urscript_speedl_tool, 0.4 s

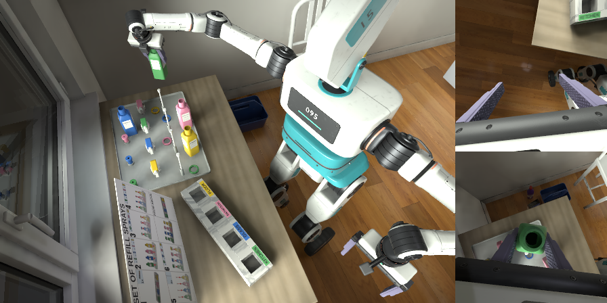R -324 879 1085, 6 93 37, 98 1 -19, 54. L 366 915 207, 0 100 0, -60 0 80, 128. Base. Camera 1168, -2 83 56, 100 2 0

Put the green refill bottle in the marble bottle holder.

speedl(in_tool([-0.085, 0.044, -0.084, -0.13, 0.00, 0.32]), a=5) # right
rq_move(168) # right
speedl(in_tool([0.000, 0.000, 0.000, 0.00, 0.00, 0.00]), a=5) # left
rq_move(0) # left
set_base([0.000, 0.000, 0.000])
